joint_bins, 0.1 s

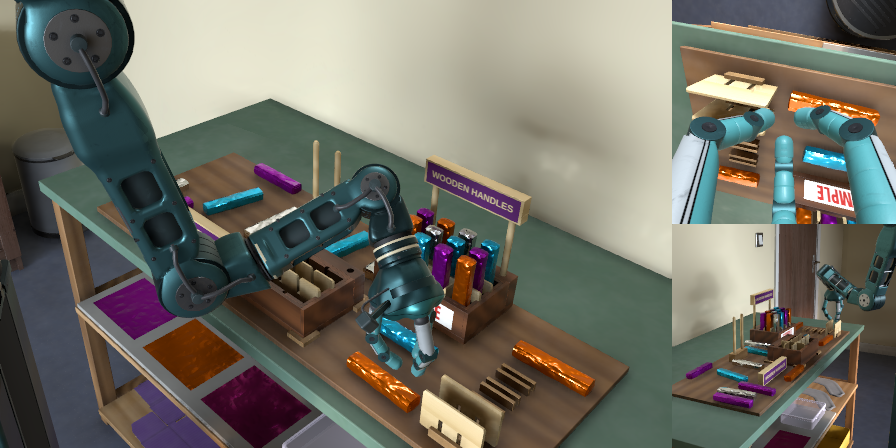R joints -5 9 105 -48 -100 -107, 451 -66 124, 10 -12 -99, -14 98 -14, 22, tips 0 -19 152, 17 10 153, -17 10 152. Torso joints 766. Base. Camera 141 -757 834, 23 81 -55, 97 -26 2

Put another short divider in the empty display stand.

134 133 121 127 128 131 38 128 128 128 128 128 128 128 128 128 128 128 128 128
